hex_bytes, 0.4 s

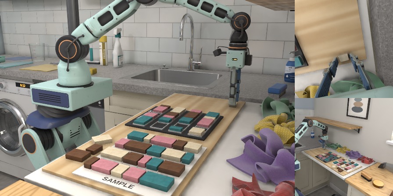R 329 282 1036, 0 100 0, 46 0 89, 47. Base. Camera 325, 0 26 96, 100 0 0

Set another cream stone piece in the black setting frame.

8087FB84C800800800A8B800800800
